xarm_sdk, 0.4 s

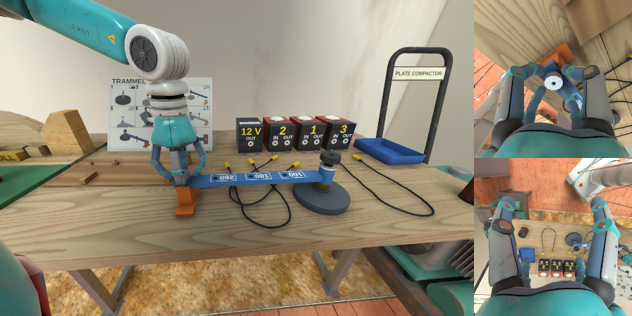R 422 -268 415, 0 0 -100, 0 100 0, 126, tips 0 -73 123, 72 0 123, 0 72 123, -72 0 123. L 314 318 88, 0 1 -100, 68 73 1, 39, tips 0 26 123, 26 0 123, 0 -26 123, -26 0 123. Base. Head 36 28. Camera 150 53 278, 71 52 -47, 59 -81 0
right.set_servo_cartesian([421.5, -268.4, 415.1, 179.9, -0.1, -180.0])
right.set_gripper_position(850)
right.move_thumb(0.0, -72.6, 123.2)
right.move_index(72.4, 0.0, 123.3)
right.move_middle(0.0, 72.4, 123.3)
right.move_ring(-72.4, 0.0, 123.3)
left.set_servo_cartesian([313.9, 318.2, 87.7, 179.6, -0.3, 137.1])
left.set_gripper_position(263)
left.move_thumb(0.0, 26.2, 123.1)
left.move_index(25.9, 0.0, 123.0)
left.move_middle(0.0, -26.2, 122.8)
left.move_ring(-26.3, 0.0, 123.0)
base.move(0.0, 0.0, 0.0)
head.move(35.9, 28.0)

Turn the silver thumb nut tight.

right.set_servo_cartesian([421.7, -268.4, 415.1, 179.9, -0.1, -180.0])
left.set_servo_cartesian([314.1, 319.0, 87.4, 179.6, -0.3, 137.0])
left.set_gripper_position(176)
left.move_thumb(0.0, 18.1, 123.1)
left.move_index(18.4, 0.0, 123.1)
left.move_middle(0.0, -20.3, 122.8)
left.move_ring(-18.8, 0.0, 123.0)
